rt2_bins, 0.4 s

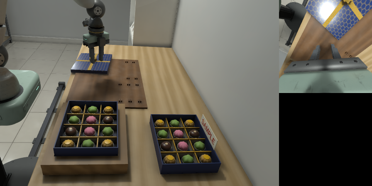R 409 166 107, 0 0 -100, 75 67 0, 37. Base. Camera 491 -796 528, 12 84 -52, 99 -8 8

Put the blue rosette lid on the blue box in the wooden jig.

0 113 204 127 127 127 124 169 128 128 128
